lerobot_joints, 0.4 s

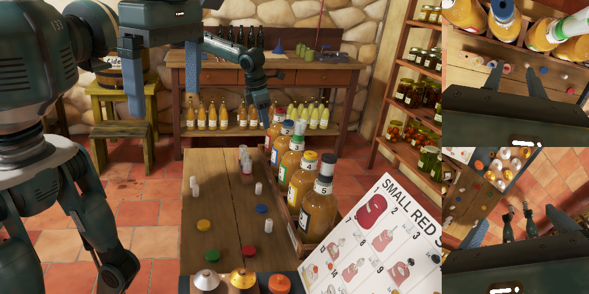R joints 117 13 -97 61 -66 102 -130, 526 -69 508, 0 0 -100, 0 -100 0, 110. L joints 46 85 -55 96 73 -72 51, 428 537 237, 21 17 -96, 62 -79 -1, 43. Torso joints 450. Base. Camera 813 -419 655, -44 77 -45, 86 51 3
{"right_j1.pos": 117.5, "right_j2.pos": 13.0, "right_j3.pos": -96.9, "right_j4.pos": 61.5, "right_j5.pos": -66.0, "right_j6.pos": 102.2, "right_j7.pos": -130.5, "right_grip.pos": 100, "left_j1.pos": 46.0, "left_j2.pos": 84.8, "left_j3.pos": -55.0, "left_j4.pos": 96.0, "left_j5.pos": 73.1, "left_j6.pos": -71.9, "left_j7.pos": 51.2, "left_grip.pos": 39, "t1.pos": 450.4, "forward.pos": 0.0, "left.pos": 0.0, "turn_left.pos": 0.0}

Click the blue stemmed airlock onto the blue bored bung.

{"right_j1.pos": 117.5, "right_j2.pos": 13.0, "right_j3.pos": -96.9, "right_j4.pos": 61.5, "right_j5.pos": -66.0, "right_j6.pos": 102.1, "right_j7.pos": -130.5, "right_grip.pos": 100, "left_j1.pos": 35.3, "left_j2.pos": 89.7, "left_j3.pos": -62.3, "left_j4.pos": 96.3, "left_j5.pos": 72.2, "left_j6.pos": -54.3, "left_j7.pos": 56.4, "left_grip.pos": 39, "t1.pos": 450.4, "forward.pos": 0.0, "left.pos": 0.1, "turn_left.pos": 0.0}
